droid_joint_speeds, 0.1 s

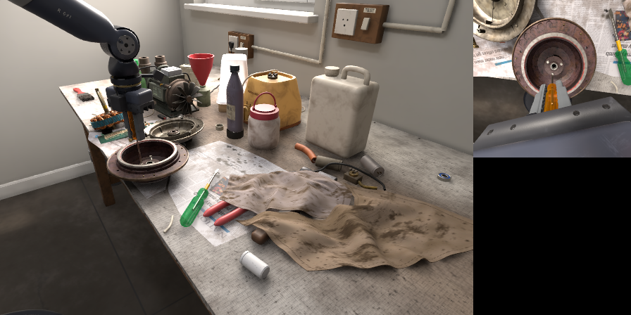R joints -4 46 80 0 53 158, 555 32 125, 0 0 -100, 43 -90 0, 19. Torso joints 505. Base. Camera 356 -702 461, 50 71 -49, 82 -57 0

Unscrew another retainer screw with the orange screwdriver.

[0.01, 0.02, 0.00, -0.01, 0.00, -2.24, 1.00, -0.001, 0.000, 0.000, 0.00]
